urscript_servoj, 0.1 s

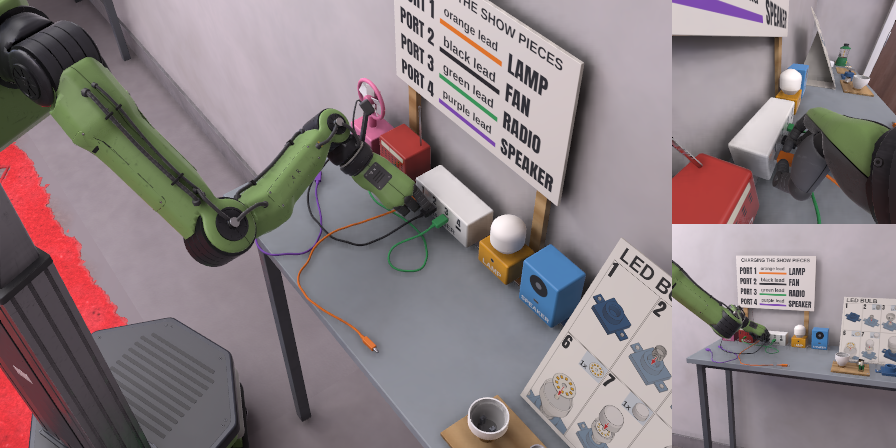R joints -6 48 98 -85 128, 428 -555 29, 47 -20 -86, -34 -94 3, 5, tips 18 33 106, 19 60 108, 7 45 62, -10 43 56. Torso joints 750. Base. Camera -455 -1116 1127, 51 44 -74, 58 -81 -8
servoj([-0.0965, 0.8402, 1.7150, -1.4782, 2.2371])
rq_move(242)
set_thumb([0.018, 0.033, 0.106])
set_index([0.019, 0.060, 0.108])
set_middle([0.007, 0.045, 0.062])
set_ring([-0.010, 0.043, 0.056])
set_torso([0.750])
set_base([0.000, 0.000, 0.0000])

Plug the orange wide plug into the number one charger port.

servoj([-0.0662, 0.8237, 1.6886, -1.4634, 2.2085])
rq_move(255)
set_thumb([0.021, 0.048, 0.099])
set_index([0.021, 0.043, 0.098])
set_middle([0.007, 0.045, 0.063])
set_base([0.000, 0.000, 0.0001])
